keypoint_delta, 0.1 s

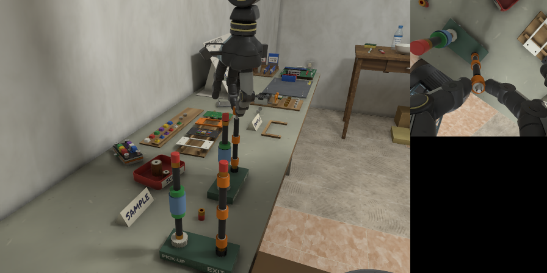R 82 272 751, -2 100 6, -26 -6 96, 15, tips 0 -21 175, 30 95 176, 0 17 178, -30 94 176. Camera 499, 0 43 90, 100 0 0

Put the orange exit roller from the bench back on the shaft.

R500513500496499514503501486t500509497i500500500m500487494r500500500
